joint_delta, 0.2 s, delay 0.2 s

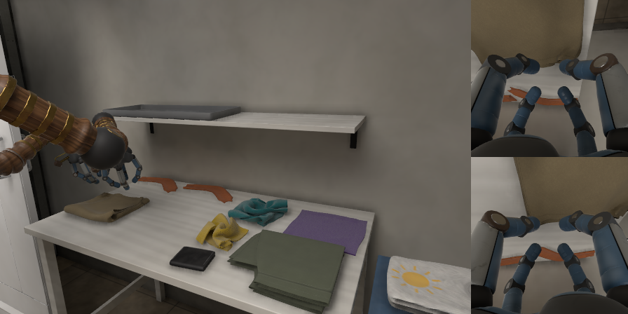R joints 24 52 -78 84 38 -78 8, 794 -6 124, 34 11 -93, 63 71 31, 48, tips 0 -34 179, 34 0 179, 0 33 179, -33 0 179. L joints -35 31 47 90 -10 -94 -65, 794 170 123, 32 -16 -93, -56 76 -32, 49, tips 0 34 179, 34 0 179, 0 -34 179, -34 0 179. Torso joints 460. Base. Camera -103 -1020 545, 85 46 -25, 47 -88 -3

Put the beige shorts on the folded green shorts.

R523485493559498456518501t500500500i500500500m500501500r500500500 L480471501559511450510499t500500500i500500500m500500500r499500500 B500500500
